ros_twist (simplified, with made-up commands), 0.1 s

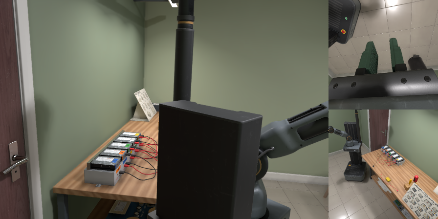R 342 -472 154, 13 11 -98, 62 -78 -1, 25. Base. Camera -616 -332 598, 68 70 -20, 72 -69 3

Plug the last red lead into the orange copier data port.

twist: {linear: {x: 0.000, y: 0.000, z: 0.000}, angular: {x: 0.00, y: 0.00, z: 0.00}}
gripper: {position: 0.025}
cmd_vel: {linear: {x: 0.056, y: 0.000}, angular: {z: 0.01}}
